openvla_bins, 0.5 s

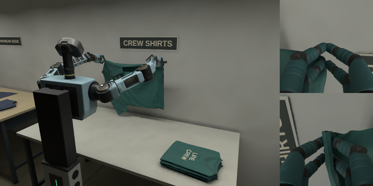R 176 -262 1733, 39 -6 92, -8 99 9, 0, tips 18 -4 131, 19 9 132, -19 8 132, -19 -6 131. L -369 -332 1992, 40 -6 92, 15 -98 -13, 0, tips 19 4 131, 19 -5 133, -19 -7 133, -19 4 132. Base. Camera 865, -2 -95 -30

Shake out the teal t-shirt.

114 171 109 100 124 142 0 128 128 128 128 128 128 128 128 128 128 128 128 115 171 109 98 123 138 0 128 128 128 128 128 128 128 128 128 128 128 128 128 128 128
